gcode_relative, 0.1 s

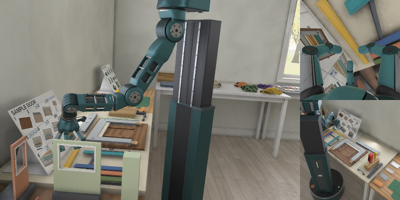R 497 -157 866, 0 0 -100, 21 98 0, 45, tips 0 -31 137, 27 15 136, -27 15 137. Base. Camera 910 885 1379, -62 -75 -24, -78 63 7

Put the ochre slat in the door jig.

G91 G1 X0.2 Y-0.4 Z-7.6 A0.0 B0.1 C1.3 S46.3
